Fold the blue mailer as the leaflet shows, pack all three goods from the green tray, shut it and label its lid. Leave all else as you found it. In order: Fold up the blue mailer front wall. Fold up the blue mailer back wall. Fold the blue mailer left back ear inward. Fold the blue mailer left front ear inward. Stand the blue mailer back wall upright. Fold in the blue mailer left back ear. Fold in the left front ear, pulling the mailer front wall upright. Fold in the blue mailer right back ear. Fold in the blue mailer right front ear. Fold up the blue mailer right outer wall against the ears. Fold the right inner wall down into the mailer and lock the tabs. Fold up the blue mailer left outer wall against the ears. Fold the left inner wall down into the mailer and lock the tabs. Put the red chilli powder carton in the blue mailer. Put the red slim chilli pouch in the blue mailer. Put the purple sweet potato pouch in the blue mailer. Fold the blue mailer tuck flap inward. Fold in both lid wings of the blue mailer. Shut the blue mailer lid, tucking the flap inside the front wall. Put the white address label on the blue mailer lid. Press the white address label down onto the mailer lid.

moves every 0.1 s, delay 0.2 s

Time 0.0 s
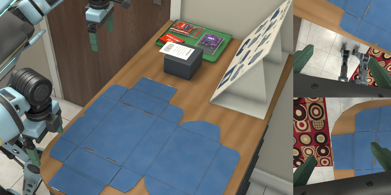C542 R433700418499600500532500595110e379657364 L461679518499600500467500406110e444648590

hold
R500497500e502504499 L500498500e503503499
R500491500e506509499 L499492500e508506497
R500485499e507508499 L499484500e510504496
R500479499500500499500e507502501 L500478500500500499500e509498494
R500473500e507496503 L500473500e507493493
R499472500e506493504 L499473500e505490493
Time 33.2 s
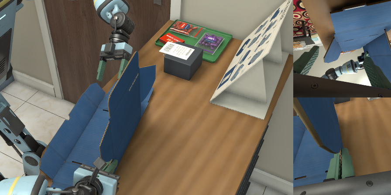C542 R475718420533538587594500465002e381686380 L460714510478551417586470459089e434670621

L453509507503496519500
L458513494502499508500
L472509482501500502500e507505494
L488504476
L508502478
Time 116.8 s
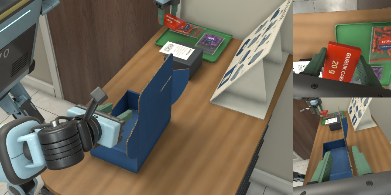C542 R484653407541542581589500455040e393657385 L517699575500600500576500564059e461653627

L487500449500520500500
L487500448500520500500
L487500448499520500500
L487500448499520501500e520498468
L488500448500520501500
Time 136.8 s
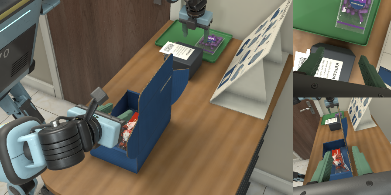C542 R484653407541542581589500455040e393657386 L550702562511597521588500453070e481652595

L522500529502501498500
L514500518502501499500
L506500507
hold
hold
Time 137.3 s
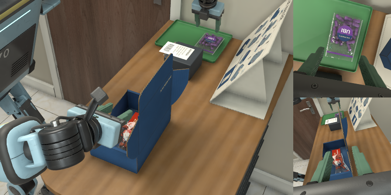C542 R485653407541542581589500455040e393657386 L559702573513596524587500452070e481652593

L500500500
L501503502500499500530
L505514508
L508526513
L510535518
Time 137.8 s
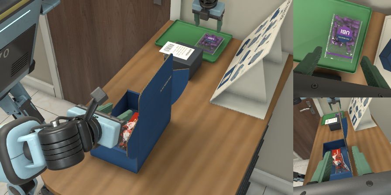C542 R484653407541542581589500455040e393657386 L560705575513596524588500452093e482653592

L509538517
L505534509
L502528502500501499500
L500522500
L500517500
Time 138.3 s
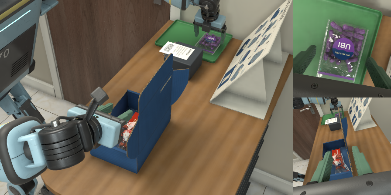C542 R485653407541542581589500455040e393657386 L563724581513596524588500452100e482661589

L500508500
L500502500
hold
hold
L500500500500500501460
L500500500500500501460
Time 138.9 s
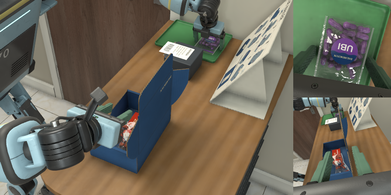C542 R484653407541542581589500455040e393657386 L563727581514596524588499452100e482663588

L500501500500500500460
L500501501501500500490
L499500501501500500490
L500501499500500500490
L501501500500500500490
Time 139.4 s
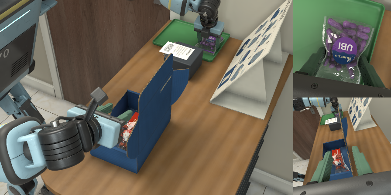C542 R484653407541542581589500455040e393657386 L563727581514596524588500452063e482663588

L500500500500500500490
L500500500500500500490
L500500500500500500490
L500500500500500500490
L500500500500500500490
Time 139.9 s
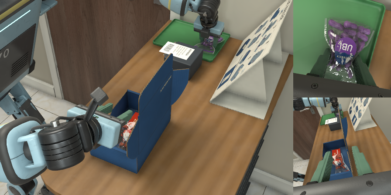C542 R485653407541542581589500455040e393657386 L563727581514596524588500452039e482663588

L500501500500500500490
L500501500500500500490
L500500500500500501490
hold
L500501499500500500490
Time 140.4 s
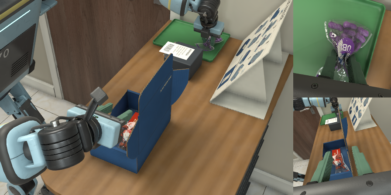C542 R484653407541542581589500455040e393657386 L563727581513596524588500452019e482663588

L500501500
L500501501500500500507
hold
hold
L500500500500500500497
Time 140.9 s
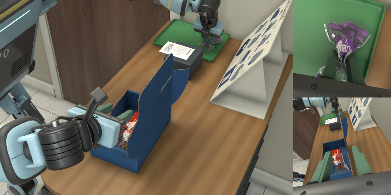C542 R484653407541542581589500455040e393657386 L563727581513596524588500452019e482663588

hold
L500495500
L501487500
L500476500
L499465499
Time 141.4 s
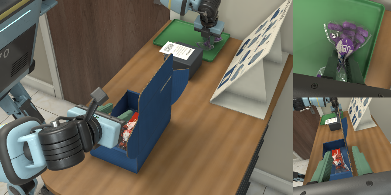C542 R485653407541542581589500455040e393657386 L563725581513596524588500452017e482662588

L497457495500500500503
L494453489
L493460488500500500497
L495471491
L497485496
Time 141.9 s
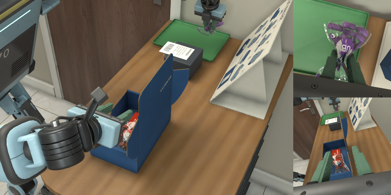C542 R484653407541542581589500455040e393657386 L561703577513596524587500451017e482652592

L499495498
hold
hold
L500500500
hold
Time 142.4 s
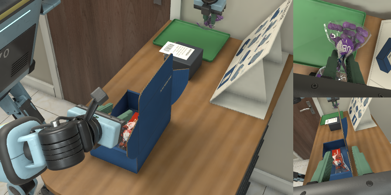C542 R485653407541542581589500455040e393657386 L560699576513596524587500451017e482651592

hold
hold
hold
L495500493
L489500485
L480500474500499500500
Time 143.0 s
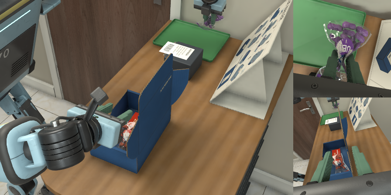C542 R485653407541542581589500455040e393657386 L559699575513596524587500451017e481651593

L473500464
L470500459
L469500458500499500500
L469500458
L469500459499499500500
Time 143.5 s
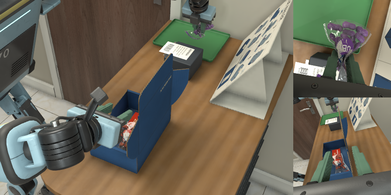C542 R484653407541542581589500455040e393657386 L545699556513596525588500453017e481651594

L469500459
L470500458
L469500458500499500500e505497480
L469500458e505495478
L470499459e504491476
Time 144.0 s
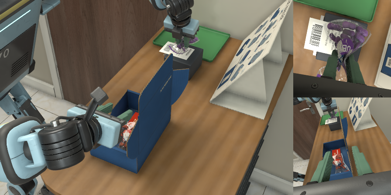C542 R485653407541542581589500455040e393657386 L528699533513596525589500454017e483652587

L469500459e504490472
L469499459500499500500e502486471
L469501459e502490468
L470499458499499500500e500492468
L469501458e498489466
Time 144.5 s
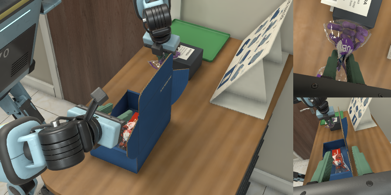C542 R485653407541542581589500455040e393657386 L510699510513596525589500455017e485646571

L471499458e496489462
L472501458
L476502455
L480505453
L482506453
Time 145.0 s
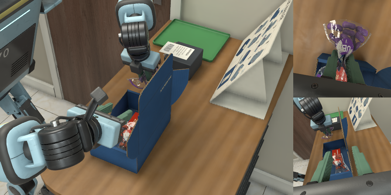C542 R484653407541542581589500455040e393657386 L495699486512596525590500456017e482643549

L484508455
L490519463
L496530473
L501536483
L503535490
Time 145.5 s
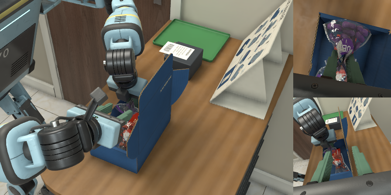C542 R484653407541542581589500455040e393657386 L488708464512596525590501456017e474649527

L503526496
L501515499
L500506500
hold
L500501500
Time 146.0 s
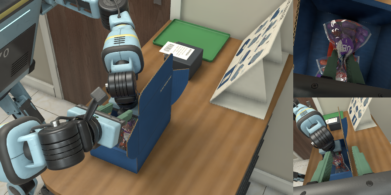C542 R484653407541542581589500455040e393657386 L489720462512596525590500456017e472656523

hold
hold
L500500500500500500540
L500500500500500500540
L500500500500500500540
L500500500500500500533
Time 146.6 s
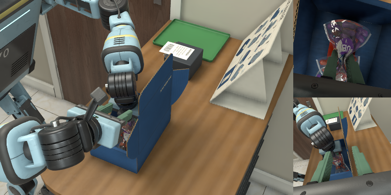C542 R484653407541542581589500455040e393657386 L489720462512596525590500456030e472656524

hold
hold
hold
hold
L501499500
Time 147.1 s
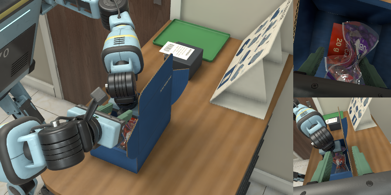C542 R484653407541542581589500455040e393657386 L489720461512596525590500456070e472656524

L500490501
L499478502
L499470506498499501500
L500468513496499502500
L505476519490500505500
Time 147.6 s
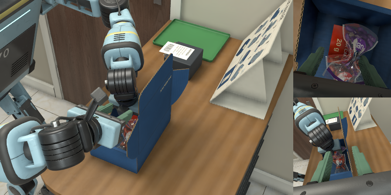C542 R485653407541542581589500455040e393657386 L489714462512596524590500456070e474651526

L511488522482500509500
L516497524477500512500
L517500524475500513500
L517500524475500513500
L517499523476500513500
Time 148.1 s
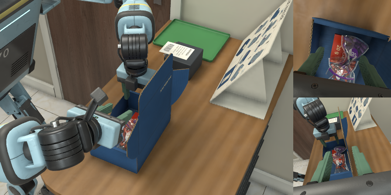C542 R485653407541542581589500455040e393657386 L494705473498600494590500456070e484653556

L514499519480500510500
L510499513486500507500
L505499507492500504500
L502500502
hold
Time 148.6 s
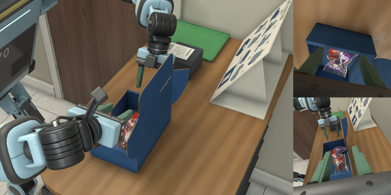C542 R485653407541542581589500455040e393657386 L501704484480589459590500456070e484662578

L500500500500500500500
hold
L500500500
hold
hold
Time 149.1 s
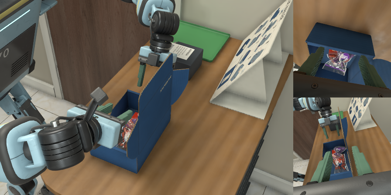C542 R485653407541542581589500455040e393657386 L502704484480588458590500456070e484662578

R504504507 L499506499500500500484
R509510516 L498512497
R516517527500499500500 L498515496
R520519534500499500500 L499515496
R519520535 L499514497e500503498
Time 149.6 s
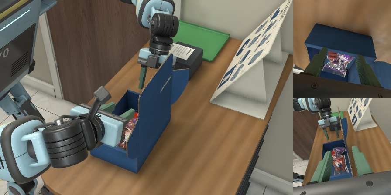C542 R487656412541542581589500455040e395659387 L501707483480588458590500456054e484664578

R516517531 L499510498
R512513522 L499512499
R509508514 L499513499
R505504506
hold
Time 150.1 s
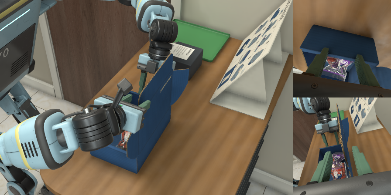C542 R495665428540542581590500456040e400664392 L501710482480588457590499456054e484665577

R501500499
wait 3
R502500498
hold
hold
R502500499
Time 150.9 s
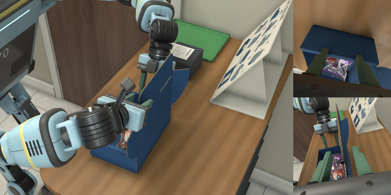C542 R496666429540542581590500456040e401665392 L501710482479588456590499456054e484665577

hold
hold
R501500498500500500460
hold
hold
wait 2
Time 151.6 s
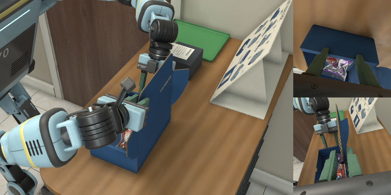C542 R496665429540542581590500456004e401664392 L501710482479588456590499456054e484665577

hold
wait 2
R500501500496500492500
R499502500491500483500
R499503500487500476500
R499504500485501471500
